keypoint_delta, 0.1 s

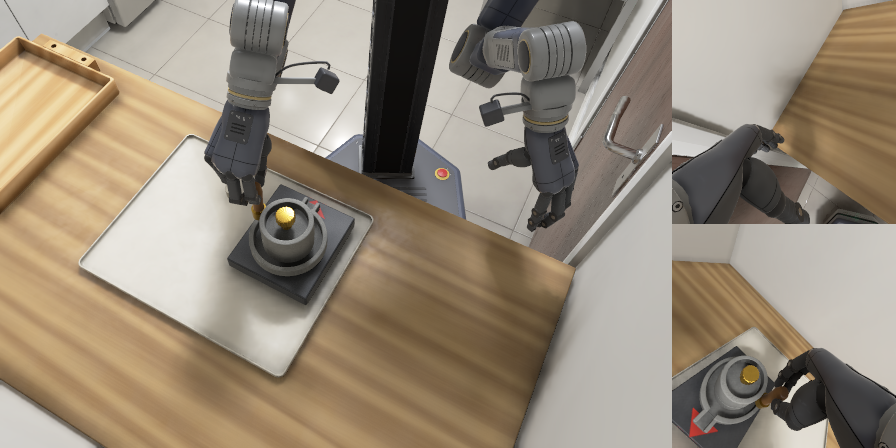R -119 684 456, -1 100 -1, -31 -1 -95, 13, tips 16 31 124, 24 59 125, 7 59 125, -10 43 56, -22 41 51. L 287 721 473, -18 97 16, -51 -23 83, 96, tips 15 11 123, 21 -104 125, 4 -104 126, -13 -105 122, -28 -103 103. Base. Camera 834, 1 87 50, 100 -1 0

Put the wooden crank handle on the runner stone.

R500500500496500488504500512t499500500i499500500m499500500r500500500l501499501 L500500500501501499501501499t500499501i500500500m500500500r500500500l500500500 B500500500
